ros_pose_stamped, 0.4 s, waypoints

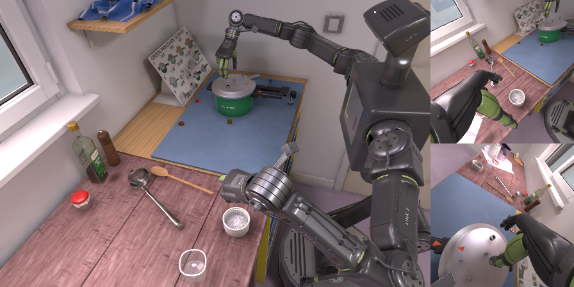R 552 -378 228, -3 1 -100, 38 92 0, 76, tips 15 1 125, 24 92 126, 7 92 126, -10 40 66, -21 39 60. L 404 351 281, -17 -30 -94, -86 50 -1, 96, tips 15 12 123, 23 -106 124, 6 -106 125, -10 -40 66, -21 -39 60. Base. Camera 364 814 877, 17 -72 -67, -98 -17 -7
right_pose: {position: {x: 0.5517, y: -0.3778, z: 0.2285}, orientation: {x: -0.195, y: -0.981, z: 0.000, w: 0.014}}
right_gripper: {position: 0.0764}
right_thumb: {thumb_x: 0.0152, thumb_y: 0.0010, thumb_z: 0.1246}
right_index: {index_x: 0.0241, index_y: 0.0923, index_z: 0.1256}
right_middle: {middle_x: 0.0067, middle_y: 0.0924, middle_z: 0.1257}
right_ring: {ring_x: -0.0098, ring_y: 0.0400, ring_z: 0.0662}
right_little: {little_x: -0.0214, little_y: 0.0389, little_z: 0.0597}
left_pose: {position: {x: 0.4041, y: 0.3508, z: 0.2812}, orientation: {x: 0.490, y: -0.854, z: 0.089, w: 0.149}}
left_gripper: {position: 0.0960}
left_thumb: {thumb_x: 0.0151, thumb_y: 0.0123, thumb_z: 0.1230}
left_index: {index_x: 0.0232, index_y: -0.1056, index_z: 0.1243}
left_middle: {middle_x: 0.0059, middle_y: -0.1063, middle_z: 0.1253}
left_ring: {ring_x: -0.0099, ring_y: -0.0402, ring_z: 0.0660}
left_little: {little_x: -0.0211, little_y: -0.0390, little_z: 0.0599}
base: {forward: 0.0000, left: 0.0000, turn_left: 0.000}

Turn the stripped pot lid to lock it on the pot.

right_pose: {position: {x: 0.5528, y: -0.3746, z: 0.2287}, orientation: {x: -0.195, y: -0.981, z: 0.001, w: 0.014}}
right_thumb: {thumb_x: 0.0153, thumb_y: 0.0007, thumb_z: 0.1246}
right_index: {index_x: 0.0240, index_y: 0.0929, index_z: 0.1257}
right_middle: {middle_x: 0.0067, middle_y: 0.0922, middle_z: 0.1257}
right_ring: {ring_x: -0.0098, ring_y: 0.0400, ring_z: 0.0656}
right_little: {little_x: -0.0213, little_y: 0.0387, little_z: 0.0599}
left_pose: {position: {x: 0.4053, y: 0.3538, z: 0.2799}, orientation: {x: 0.490, y: -0.854, z: 0.089, w: 0.149}}
left_thumb: {thumb_x: 0.0150, thumb_y: 0.0120, thumb_z: 0.1231}
left_index: {index_x: 0.0226, index_y: -0.1057, index_z: 0.1242}
left_middle: {middle_x: 0.0055, middle_y: -0.1063, middle_z: 0.1253}
left_ring: {ring_x: -0.0101, ring_y: -0.0403, ring_z: 0.0657}
left_little: {little_x: -0.0209, little_y: -0.0386, little_z: 0.0599}
base: {forward: -0.0037, left: -0.0083, turn_left: 0.009}
